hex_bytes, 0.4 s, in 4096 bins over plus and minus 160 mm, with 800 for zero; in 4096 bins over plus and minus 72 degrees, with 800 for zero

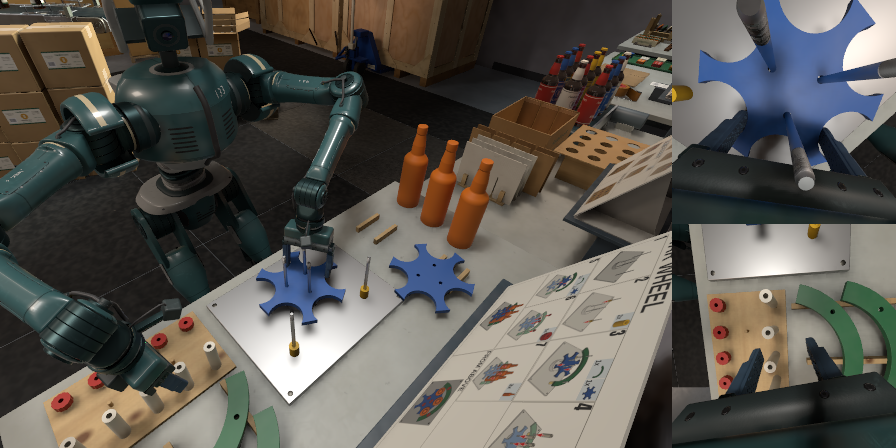R -267 594 290, 16 96 22, 82 0 -58, 60. L -49 676 611, -4 98 -17, -96 0 27, 98. Base. Camera 724, 2 65 76, 100 -3 0

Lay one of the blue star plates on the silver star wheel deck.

8008008008008008007557FB7FF80D8017FB801000800800800
